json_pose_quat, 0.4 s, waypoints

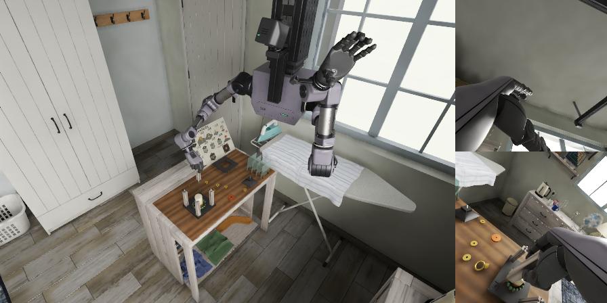R 297 -378 263, 2 1 -100, 13 99 1, 16, tips 15 32 124, 22 64 125, 5 63 125, -12 42 56, -28 39 51. L 512 331 1127, 86 44 25, 36 -18 -92, 96, tips 15 12 123, 26 -105 124, 5 -106 125, -16 -106 122, -40 -102 103. Base. Camera 1195 435 1322, -67 -43 -61, -55 84 0
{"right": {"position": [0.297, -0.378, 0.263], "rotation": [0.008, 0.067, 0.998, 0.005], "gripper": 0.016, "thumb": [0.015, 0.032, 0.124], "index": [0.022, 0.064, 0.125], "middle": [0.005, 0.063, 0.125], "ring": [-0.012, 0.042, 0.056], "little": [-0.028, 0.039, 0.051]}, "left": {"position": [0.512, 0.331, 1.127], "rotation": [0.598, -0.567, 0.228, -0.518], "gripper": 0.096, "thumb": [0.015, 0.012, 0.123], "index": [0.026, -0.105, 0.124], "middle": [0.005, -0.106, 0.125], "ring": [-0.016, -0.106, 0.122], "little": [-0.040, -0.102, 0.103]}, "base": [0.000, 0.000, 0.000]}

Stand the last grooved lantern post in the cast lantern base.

{"right": {"position": [0.298, -0.379, 0.249], "rotation": [0.009, 0.062, 0.998, 0.006], "gripper": 0.001, "thumb": [0.017, 0.054, 0.116], "index": [0.021, 0.052, 0.121], "middle": [0.005, 0.049, 0.119], "ring": [-0.012, 0.043, 0.056], "little": [-0.028, 0.040, 0.051]}}
